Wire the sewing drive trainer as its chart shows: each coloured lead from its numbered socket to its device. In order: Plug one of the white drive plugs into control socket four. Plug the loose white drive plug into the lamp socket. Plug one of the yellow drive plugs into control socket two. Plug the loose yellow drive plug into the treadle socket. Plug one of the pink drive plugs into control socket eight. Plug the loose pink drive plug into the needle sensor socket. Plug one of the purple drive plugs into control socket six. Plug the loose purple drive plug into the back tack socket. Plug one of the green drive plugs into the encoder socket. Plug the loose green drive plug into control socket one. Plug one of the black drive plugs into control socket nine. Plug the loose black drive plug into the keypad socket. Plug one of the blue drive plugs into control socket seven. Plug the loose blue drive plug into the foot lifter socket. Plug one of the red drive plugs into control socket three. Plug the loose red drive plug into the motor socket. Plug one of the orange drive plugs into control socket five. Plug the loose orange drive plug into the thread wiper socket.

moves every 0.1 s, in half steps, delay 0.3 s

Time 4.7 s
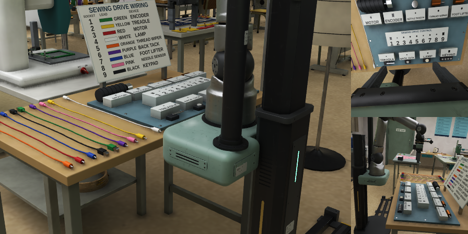C520 R505566647500600500567500574110e532482564

hold
R499500499
R497500497 B500498500
R495500493 B500496500
R494500492 B500495500
R491500489 B500493500
R487500488 B500492500
R488500486 B500490500
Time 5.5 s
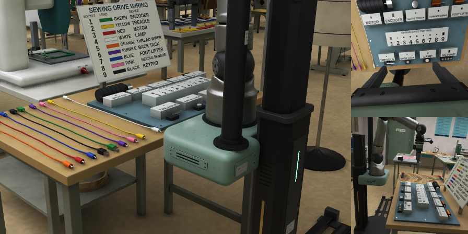C520 R505566647500600500567500574110e532482564

R485500484 B500489500
R484500482 B500488500
R482500481 B500487500
R479500478 B500485500
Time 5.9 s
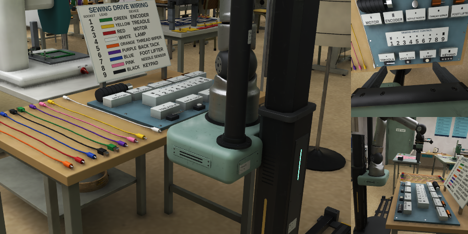C520 R504566647500600500567500574110e535482565

R479500478 B500485500
R480500477 B500485500
R479500476 B500484500
R478500477 B500484500
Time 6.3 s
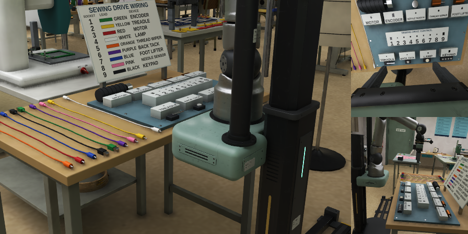C520 R504566647500600500567500574110e539481567

R479500478 B500484499
R479500476 B500484499
R480500477 B500485500
R479500478 B500486500
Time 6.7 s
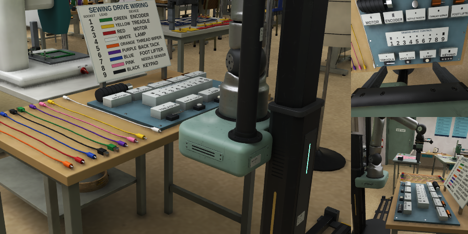C520 R504566647500600500567500574110e543481570

R480500480 B500486500
R483500482 B500487500
R483500482 B500488500
R483500482 B500489500
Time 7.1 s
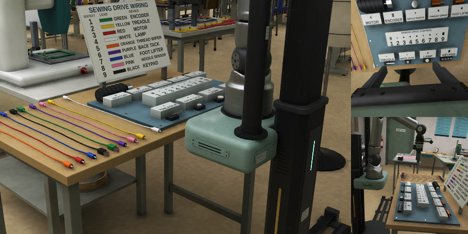C520 R504566647500600500567500574110e548480572

R488500486 B500491500
R491500489 B500493500
R491500489 B500494500
R495500493 B500495500
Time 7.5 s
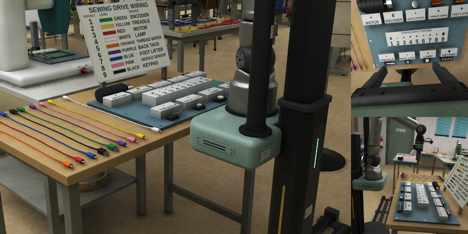C520 R504566647500600500567500574110e552480575

R497500497
R497500497 B500499500
hold
hold
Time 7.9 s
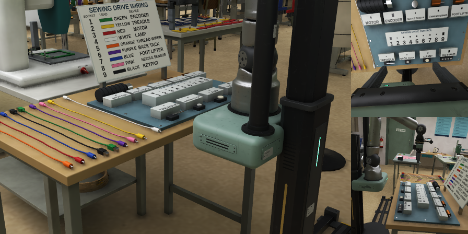C520 R505566647500600500567500574110e554480576

hold
hold
hold
R500498500e501506499
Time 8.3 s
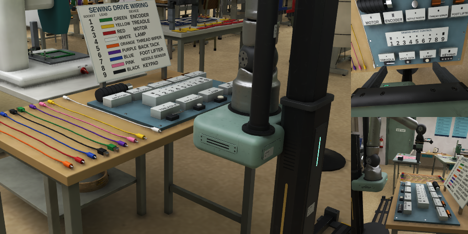C520 R505566647500600500567500574110e554480576

Re501512496
Re503518494
Re503522494
Re503526494
Re503528494
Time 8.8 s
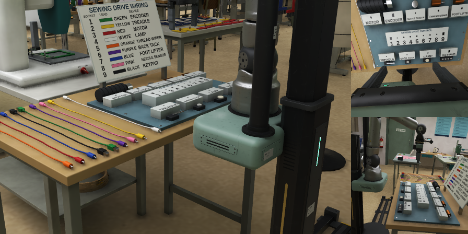C520 R504565647500600500567500574110e554482576

Re504532493
Re504536493
Re503538494
Re501538496
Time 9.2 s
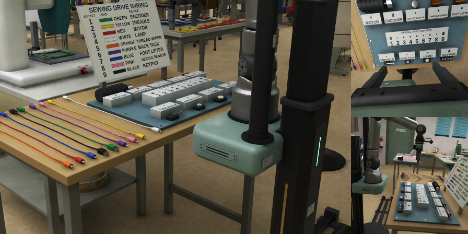C520 R505566647500600500567500574110e555487574

Re501538496
Re503538497
Re501540499
Re501540499
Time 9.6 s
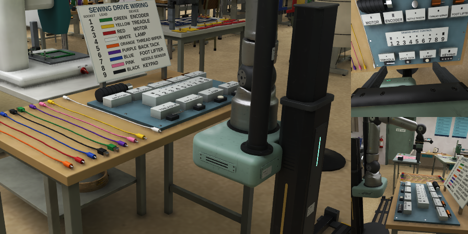C520 R505565647500600500567500574110e556495573

Re500540500
Re500540500
Re499540501
Re499540501
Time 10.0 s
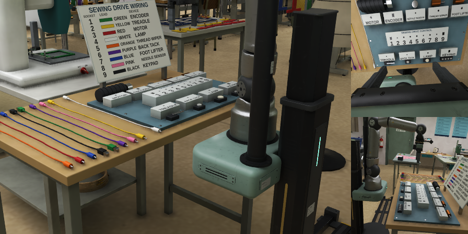C520 R505565647500600500567500574110e556504573

Re499540504
Re499536504
R500502500e497528503
Re497520503
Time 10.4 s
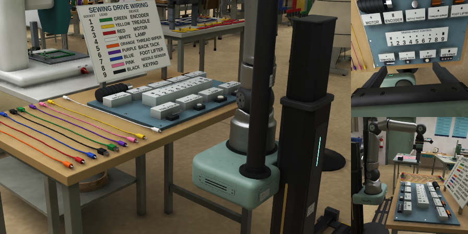C520 R505565647500600500567500574110e556513573

hold
Re500510503
hold
hold
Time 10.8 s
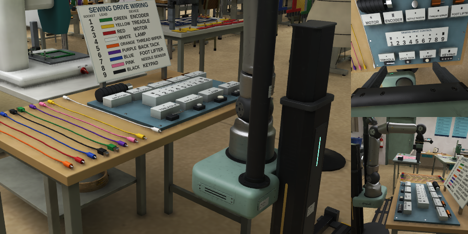C520 R505565647500600500567500574110e556520573

hold
hold
R495510490497500497460
R487520478494500495460
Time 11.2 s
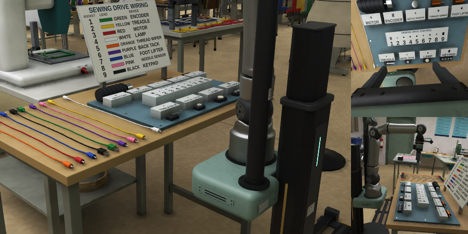C520 R505565647500600500567500574110e556521574

R480534466492500490460
R473544455489500488460
R467554444486500485463
R464560435485500484500
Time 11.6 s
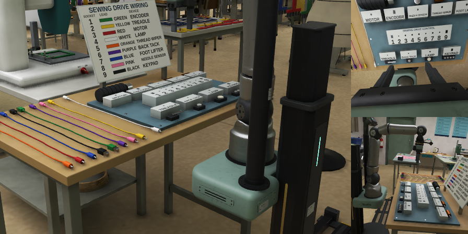C520 R503569644503600497567500574066e555521574

R462562431483500482500
R462562431483500482500
R461562433483500482500
R461562430483500482500
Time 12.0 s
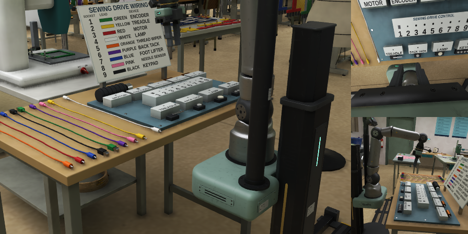C520 R495581631515598487567500574029e553521576

R461562433483500482500
R461560433483500482500
R461562433482500484500
R462562431485500484500
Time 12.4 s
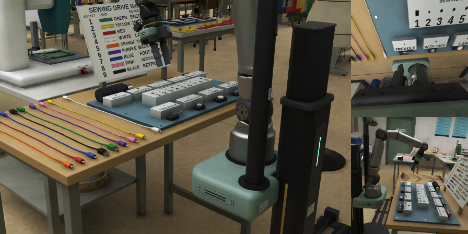C520 R487595615529593475567499574029e546522582

R461560433485500484500
R463556437485500484500e440530543
R467548447485500487500
R475538456488500489500
